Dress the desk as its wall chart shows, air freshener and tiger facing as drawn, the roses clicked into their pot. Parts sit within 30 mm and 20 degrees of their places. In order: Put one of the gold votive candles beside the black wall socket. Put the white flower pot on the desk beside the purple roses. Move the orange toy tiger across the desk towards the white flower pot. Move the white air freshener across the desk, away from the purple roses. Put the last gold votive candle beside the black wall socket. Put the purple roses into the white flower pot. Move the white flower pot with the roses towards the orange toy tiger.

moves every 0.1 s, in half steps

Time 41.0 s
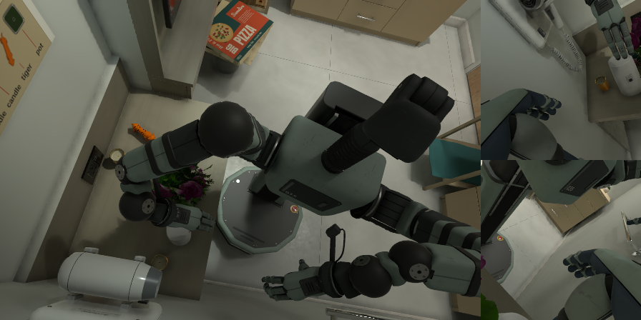C569 R491686272500600500599500488081t512485601i518594601m503595603r489595600e509597298 L550663240493599515591500542081t513510603i518411604m503411605r489410602e645604239

R465560473500466500500
R458556487500468500500e451544458
R463546496498474501500e458534477
R474532501498480501500e473526485
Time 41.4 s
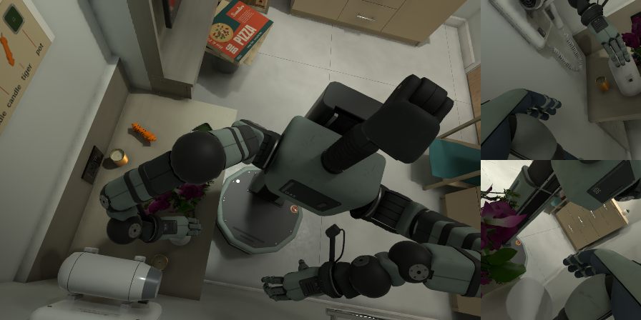C569 R483697269501600500599499510081t512485601i518594601m503595603r489595600e498606289 L550663240493599516591500542081t513510603i518411604m503411605r489410602e646604239

R487516502
hold
hold
hold
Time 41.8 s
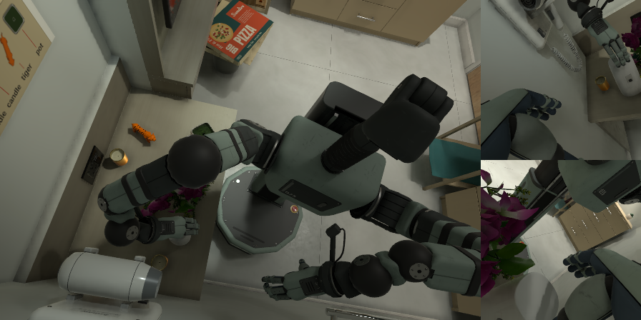C569 R482699269500600500599500513081t512485601i518594601m503595603r489595600e497608288 L550663240493599515591500542081t513510603i518411604m503411605r489410602e646604239

R499514503
R499532503
R499544503501500502500
R499548503
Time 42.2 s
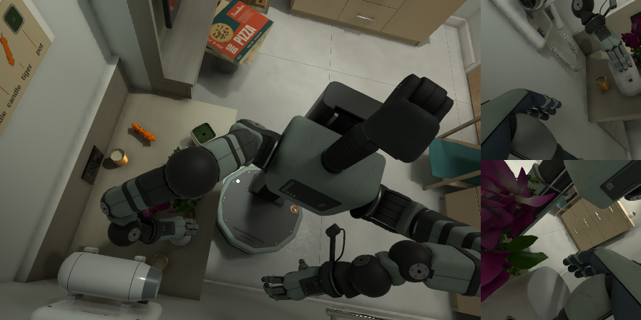C569 R481706269500600500599500513081t512485601i518594601m503595603r489595600e496611284 L550663240493599515591500542081t513510603i518411604m503411605r489410602e646604239

R499544503
R499534503
R499518503
hold
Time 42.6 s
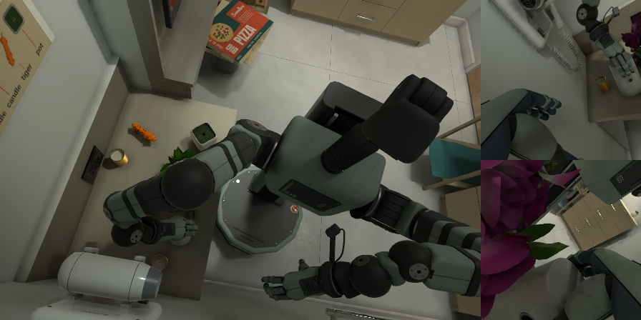C569 R481713269500600500599500513081t512485601i518594601m503595603r489595600e494616280 L550663240493599515591500542081t513510603i518411604m503411605r489410602e646604239

hold
hold
R503500501t500503502i500496502m500496502r500496502
R503502501t500506503i500493503m500492502r500493502
R501502502t500510504i500490504m500489502r500490502
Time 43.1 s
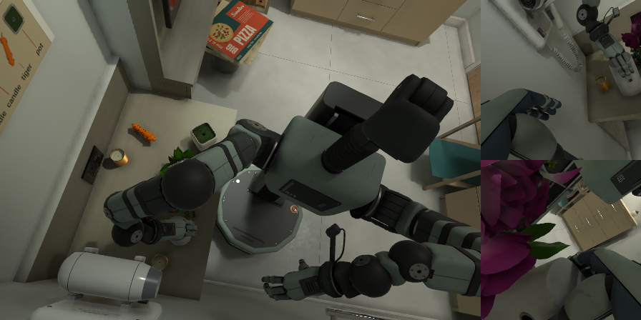C569 R481713269500600500599500513081t512488603i517590603m503590604r489590601e494616280 L550663240493599515591500542081t513510603i518411604m503411605r489410602e646604239

R501502502t500512502i500489502m500489501r500489501
Rt500511501i500492501m500490500r500490500
R501502502t500508500i500494500m500490500r500490500
Rt500507500i500502500m500489500r500489500
